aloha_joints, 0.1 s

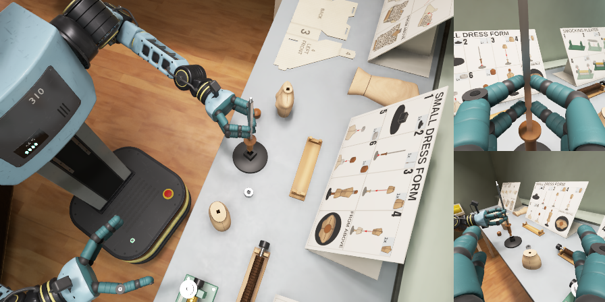R joints -3 28 4 132 -88 61 -127, 425 -93 266, 38 91 -12, 91 -40 -13, 112, tips 19 -66 131, 19 66 131, -19 66 131, -19 -66 131. L joints -43 25 16 135 -110 6 -134, 446 294 177, 98 -19 -2, -19 -98 -5, 2, tips 19 7 129, 19 -12 129, -19 -10 129, -19 9 128. Torso joints 655. Base. Camera 660 -32 961, -27 29 -92, 82 57 -6
[-0.746, 0.440, 0.277, 2.351, -1.912, 0.104, -2.338, 0.02, 0.019, 0.007, 0.129, 0.019, -0.012, 0.129, -0.019, -0.010, 0.129, -0.019, 0.009, 0.128, -0.058, 0.488, 0.061, 2.300, -1.538, 1.071, -2.217, 1.00, 0.019, -0.066, 0.131, 0.019, 0.066, 0.131, -0.019, 0.066, 0.131, -0.019, -0.066, 0.131, 0.655, 0.000, 0.000, 0.000]

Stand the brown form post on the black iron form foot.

[-0.735, 0.408, 0.271, 2.351, -1.934, 0.120, -2.341, 0.00, 0.019, -0.006, 0.123, 0.019, 0.008, 0.119, -0.019, 0.007, 0.121, -0.019, -0.007, 0.120, -0.058, 0.488, 0.062, 2.300, -1.537, 1.071, -2.217, 1.00, 0.019, -0.066, 0.131, 0.019, 0.066, 0.131, -0.019, 0.066, 0.131, -0.019, -0.066, 0.131, 0.655, 0.000, 0.000, 0.000]
